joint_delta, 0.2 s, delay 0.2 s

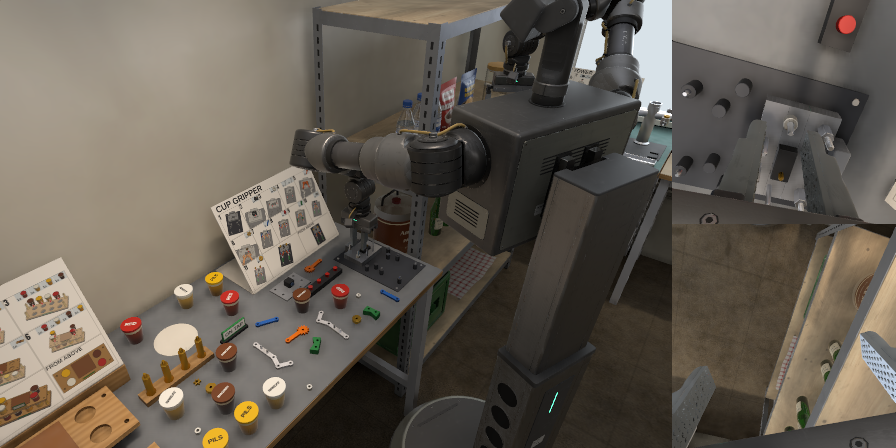R joints 141 44 -121 131 -72 31 -150, 399 -302 476, 0 0 -100, 63 78 0, 110. L joints 78 18 -115 87 -60 -10 93, 499 160 89, 0 0 -100, 92 40 0, 28. Torso joints 896. Base. Camera -544 812 983, 73 -40 -55, -48 -87 -1

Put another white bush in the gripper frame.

R500501500500500499499500 L531610433753519398250500 B500500500
